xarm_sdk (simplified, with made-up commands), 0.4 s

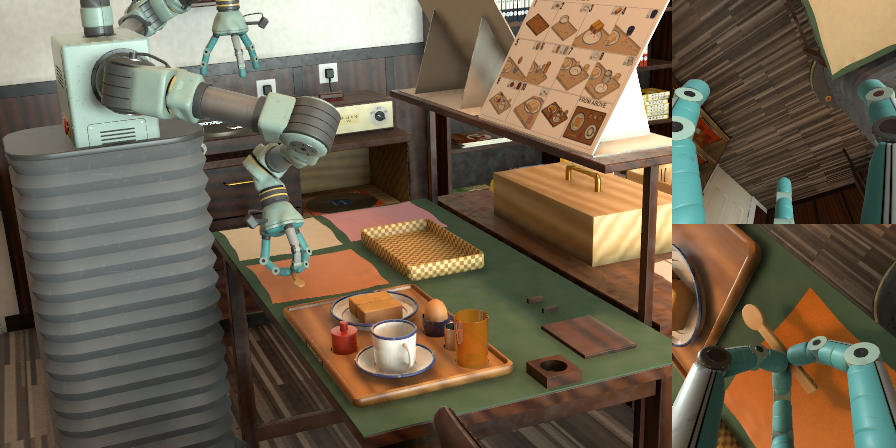R 317 -297 45, 4 -49 -87, -6 87 -50, 4, tips 0 -5 131, 12 5 133, -11 4 133. L 393 344 388, 0 0 -100, 0 -100 0, 142, tips 0 82 147, 71 -41 147, -71 -41 147. Base. Camera -202 -2000 702, 32 90 -30, 93 -36 -6
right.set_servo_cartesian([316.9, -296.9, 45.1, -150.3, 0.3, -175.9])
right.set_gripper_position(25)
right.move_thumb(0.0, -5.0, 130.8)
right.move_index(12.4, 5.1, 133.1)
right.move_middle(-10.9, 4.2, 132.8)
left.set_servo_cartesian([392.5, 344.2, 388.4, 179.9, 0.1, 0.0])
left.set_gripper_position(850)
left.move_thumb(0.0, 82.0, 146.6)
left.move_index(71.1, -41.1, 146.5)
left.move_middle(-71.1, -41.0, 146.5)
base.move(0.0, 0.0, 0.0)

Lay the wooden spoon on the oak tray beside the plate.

right.set_servo_cartesian([305.7, -368.7, 48.4, -152.2, 0.5, -174.2])
right.set_gripper_position(0)
right.move_thumb(0.0, -4.4, 130.3)
right.move_index(6.4, 4.1, 129.9)
right.move_middle(-5.0, 2.8, 129.6)
left.set_servo_cartesian([392.5, 343.9, 388.6, 179.9, 0.1, 0.0])
base.move(0.1, -0.1, 0.0)
